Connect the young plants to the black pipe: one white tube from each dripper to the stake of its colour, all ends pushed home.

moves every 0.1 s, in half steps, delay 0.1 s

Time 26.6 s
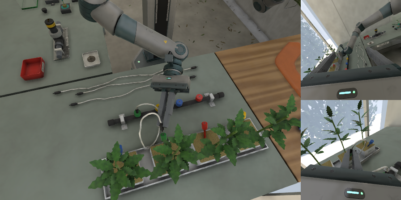C560 R505634299479527406412536530010e447587397 L577582405409519462469531590128e653634483

hold
R501498502
hold
R503498503
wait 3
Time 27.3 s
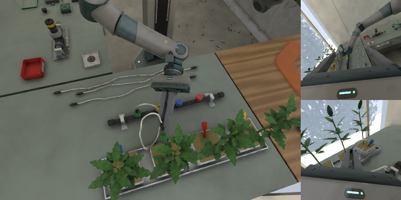C560 R506634299479527406412536530010e447587397 L577582405409519462469531590128e653634483

R497500499
R497504497
R498506494
R500506496
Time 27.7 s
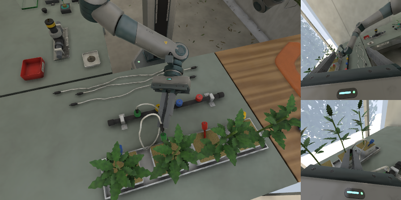C560 R505635298479527406412536530010e447588397 L577582405409519462469531590128e653634483

R500508496
R500510496502500499500
R502514495
R501516493
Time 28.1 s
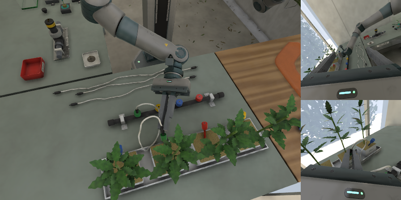C560 R506636297479527406412536530010e448589397 L577582405409519462469531590128e653634483

hold
hold
R500514496504498500500
hold
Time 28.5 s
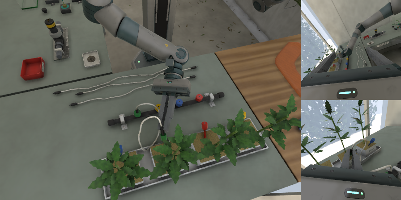C560 R506637297479526406412537530010e449590397 L577582405409519462469531590128e653634483

hold
R502520490507504495500
R503526488509512490500
R505530487510520483500
R504530485511524480500
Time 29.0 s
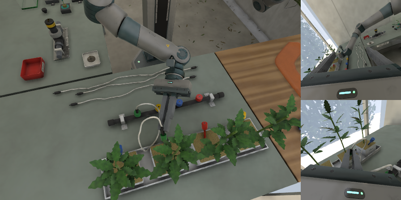C560 R506637296476528407414538534010e451590396 L577582406409519462469531590128e653634483

R504532485512526477500
R505530487512526477500
R505530487510516483500
hold
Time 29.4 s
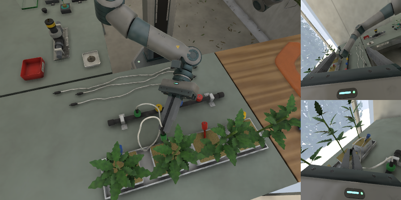C560 R506637296463534414426546550010e461592395 L577582406409519462469531590128e653634483

hold
hold
hold
R502516495503498497500
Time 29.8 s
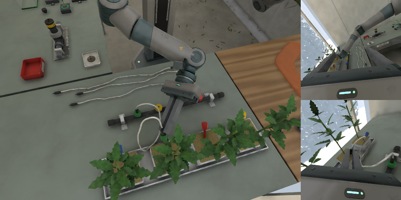C560 R506638296461536416430548553010e463592395 L577582406409519462469531590128e653634483

R501508497502498499500
R498500501500500500500
R498494505
R498492505500500500500
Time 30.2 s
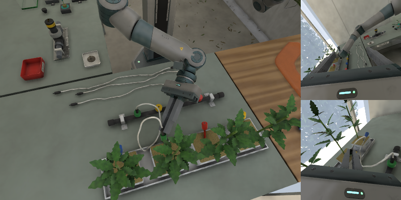C560 R506638296460536416430548553010e462592395 L577582405409519462469531590128e653634483

hold
hold
hold
hold
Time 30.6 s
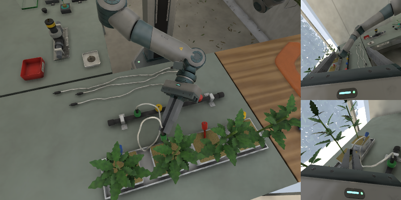C560 R506638296460536416430548553010e462592395 L577582405409519462469531590128e653634483

R499494503500500500517
R501494506
R508484523
R514474542502498499500e495486498
R521466554505490491500e467472499
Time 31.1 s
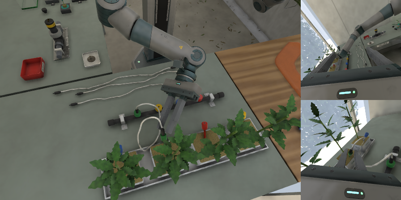C560 R506637297460536416430548553027e461591395 L577582405409519462469531590128e653634483

R521466558512482482500e441470504
R522474560517476473500
R522476560520474470500
R528480564521474467500
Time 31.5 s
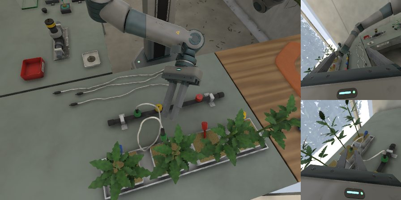C560 R510631307472544415430551550027e451586396 L577582405409519462469531590128e653634483

R532482569523476468500
R537484575525478467500
R539488581530480468500
R544492586531480467500
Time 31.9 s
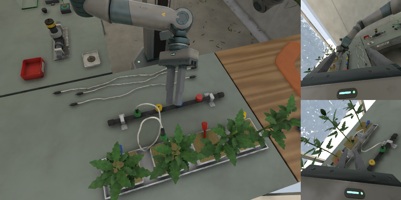C560 R516628318495559419434558547027e438583399 L577582405409519462469531590128e653634483

R545496589532482469500
R545504589533484470500
R547508589536486471500e478500510
R546512587536486471500e478500510
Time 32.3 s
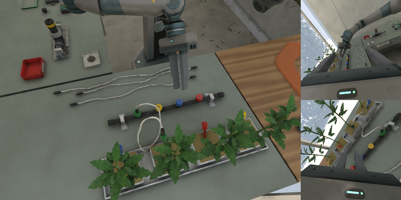C560 R524627334516572432440561551027e431583401 L577582405409519462469531590128e653634483

R548516586537488471500
R545520583538490473500
R543524579539494474500
R541526574540496476500
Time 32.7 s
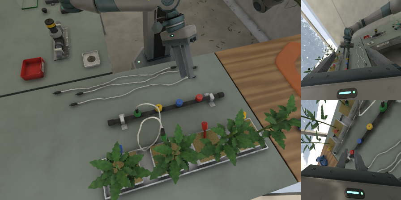C560 R532631349534581452446559561027e427583403 L577582405409519462469531590128e653634483

R539530570542498475500
R537530565542498477500
R533534562541500478500
R533534556541504480500
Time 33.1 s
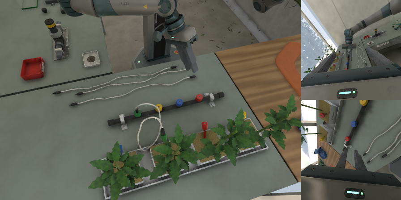C560 R539636361546584473454549574027e427588404 L577582405409519462469531590128e653634483

R529536551541506480500
R525538543542508482500
R521538539542510482500
R519538533540512483500
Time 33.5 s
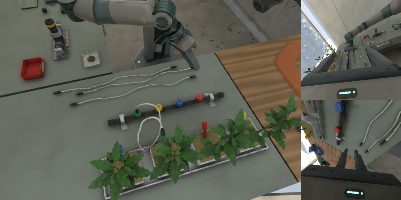C560 R544643370556582493461533586027e427594405 L577582405409519462469531590128e653634483

R515538530541514484500
R513538525540516487500
R511538519540516487500
R508542514530512489500
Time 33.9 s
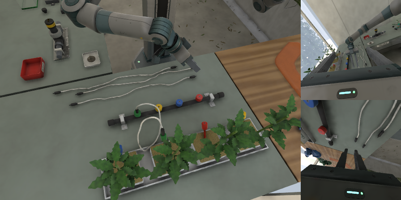C560 R548650376564576509471513595027e428602407 L577582405409519462469531590128e653634483

R505542511519508494500e506528508
R503528507
R501512506502502499500
hold
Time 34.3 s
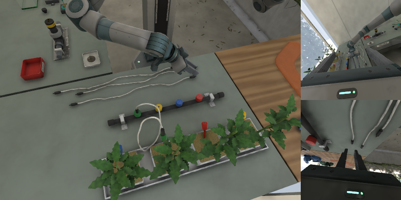C560 R549657377569571516477500597027e428607409 L577582405409519462469531590128e653634483

hold
hold
R499520503
R499542503
